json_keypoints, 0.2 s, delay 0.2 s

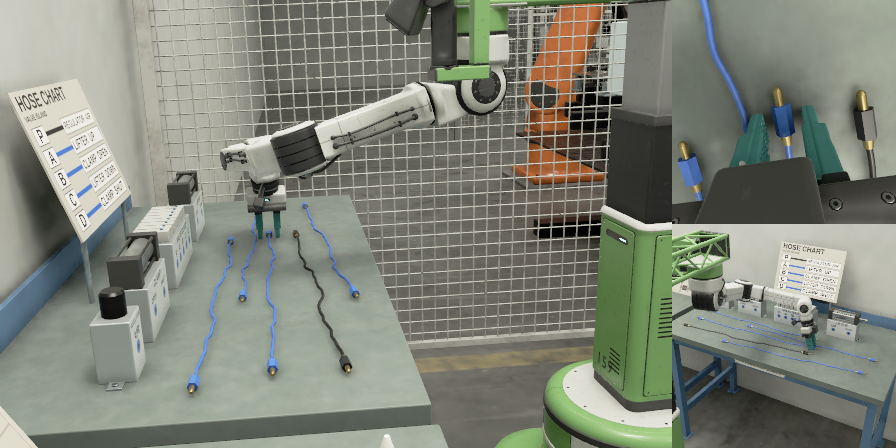R 752 -335 17, -1 -26 -97, -100 3 0, 32. Base. Camera 778 1366 503, -11 -96 -27, -99 13 -4
{"arm": {"points": [753.3, -304.1, 132.8, 778.3, -336.3, 16.9, 726.2, -334.6, 16.9]}, "base": [0.0, 0.0, 0.000]}

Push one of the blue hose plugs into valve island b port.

{"arm": {"points": [753.1, -304.0, 133.3, 762.5, -335.7, 17.4, 741.6, -335.0, 17.4]}}
